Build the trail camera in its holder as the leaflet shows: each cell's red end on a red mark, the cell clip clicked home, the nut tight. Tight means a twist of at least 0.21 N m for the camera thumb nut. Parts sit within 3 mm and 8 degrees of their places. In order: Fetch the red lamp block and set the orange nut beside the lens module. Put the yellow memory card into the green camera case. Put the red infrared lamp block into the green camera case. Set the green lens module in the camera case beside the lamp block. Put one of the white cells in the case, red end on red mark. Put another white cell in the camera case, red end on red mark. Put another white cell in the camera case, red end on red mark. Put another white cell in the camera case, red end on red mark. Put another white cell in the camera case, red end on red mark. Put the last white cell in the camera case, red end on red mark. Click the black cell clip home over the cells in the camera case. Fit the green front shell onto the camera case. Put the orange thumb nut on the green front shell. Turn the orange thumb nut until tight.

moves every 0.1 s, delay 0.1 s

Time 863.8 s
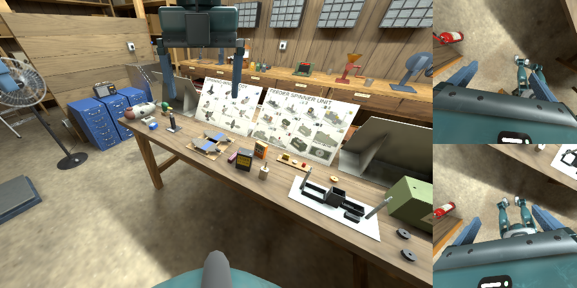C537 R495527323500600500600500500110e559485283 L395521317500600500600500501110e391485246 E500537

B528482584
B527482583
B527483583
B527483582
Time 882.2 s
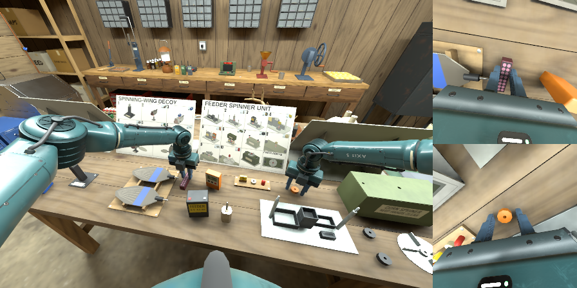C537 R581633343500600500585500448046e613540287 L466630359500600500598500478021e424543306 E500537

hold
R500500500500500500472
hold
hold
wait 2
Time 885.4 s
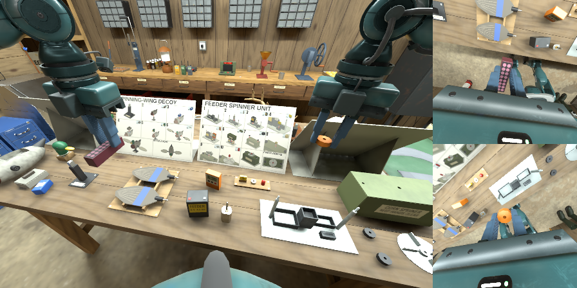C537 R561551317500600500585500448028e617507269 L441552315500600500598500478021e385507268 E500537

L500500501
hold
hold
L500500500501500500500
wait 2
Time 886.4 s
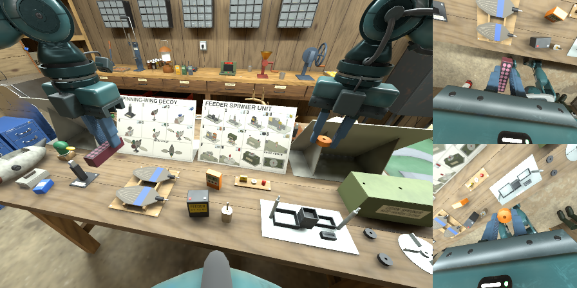C537 R561552317500600500585500447028e617507269 L441552316500600501598500478021e384507268 E500537

B498516536
B498521546
B497525554
B496528561
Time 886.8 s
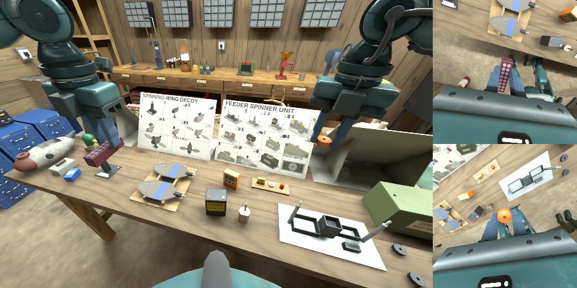C537 R561552317500600500585500448028e617507269 L441552316500600501598500478021e384507268 E500537

B496530567
B495532572
B495534575
B495535576
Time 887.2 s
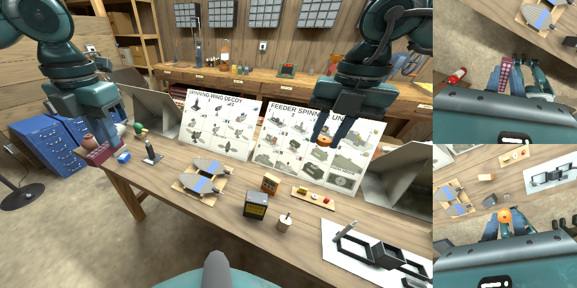C537 R561552317500600500585500448028e617507269 L441552316500600501598500478021e384507268 E500537

B495535577
B495534576
B495532573
B495531569
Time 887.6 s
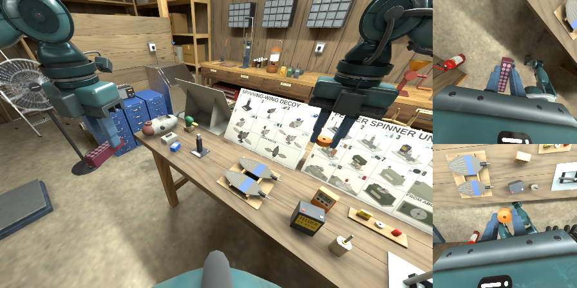C537 R561551317500600500585500448028e618507269 L441552316501600501598500478021e385507268 E500537

B496528563
B497525556
B497522548
B498518539
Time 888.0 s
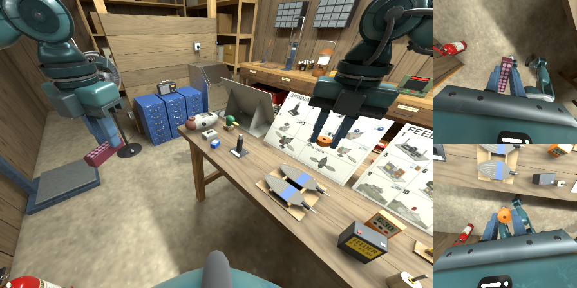C537 R561551317500600500585500447028e618507269 L441552316501600501598500478021e385507268 E500537

B499513529
R501500500 B499508519
B500504509
B503501505
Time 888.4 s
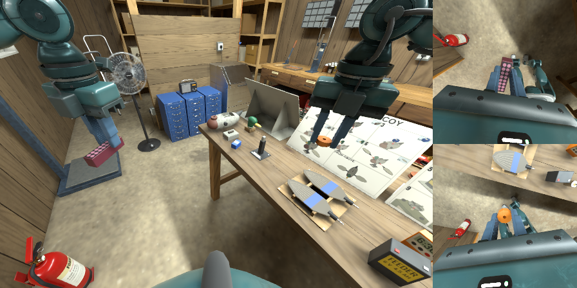C537 R561551317500600500585500447028e618507269 L441552316501600501598500478021e385507268 E500537

B509502508
B517504516
B526505523
B533507530
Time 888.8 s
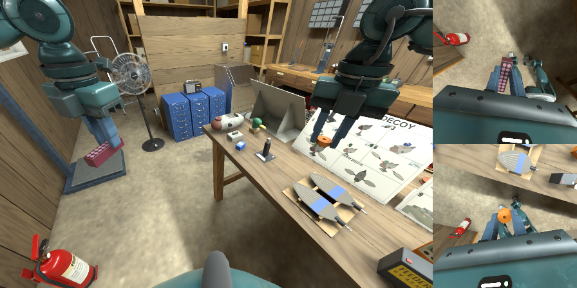C537 R561551317500600500585500447028e617507270 L441551316500600501598500478021e384507269 E500537

B539509536
B545510543
B550512548
B555513552
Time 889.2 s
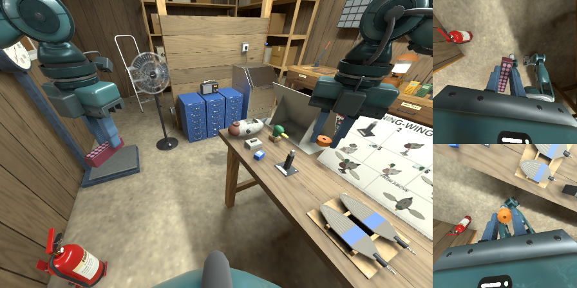C537 R561551317500600500585500448028e617507269 L441552316500600501598500478021e384507269 E500537

B559514555
B562515559
B565516562
B567517563
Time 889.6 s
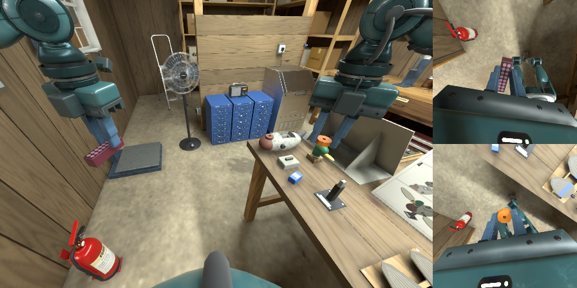C537 R561551317500600500585500448028e617507269 L441552316500600501598500478021e384507268 E500537

B567517563
B567517563
B566516563
B564516561
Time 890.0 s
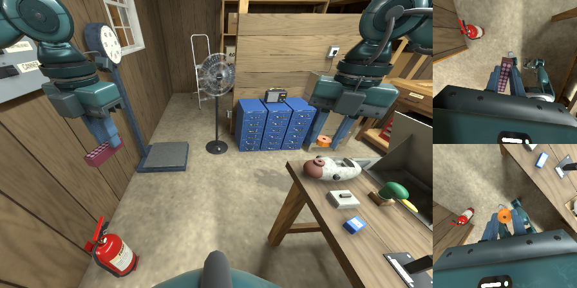C537 R561551317500600500585500448028e617507269 L441552316500600501598500478021e384507268 E500537

B561515558
B558514555
B554513551
B549511546
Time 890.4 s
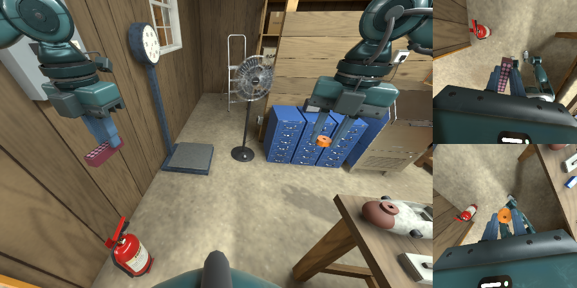C537 R561551317500600500585500448028e617507269 L441552316500600501598500478021e385507268 E500537

B543509540
B536508535
B529507529
B523505522
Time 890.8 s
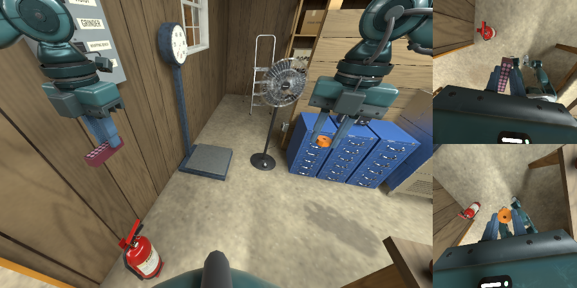C537 R561552317500600500585500447028e617507269 L441552316500600500598500478021e384507268 E500537

B516503514
B508501507
B502500501
B503500496
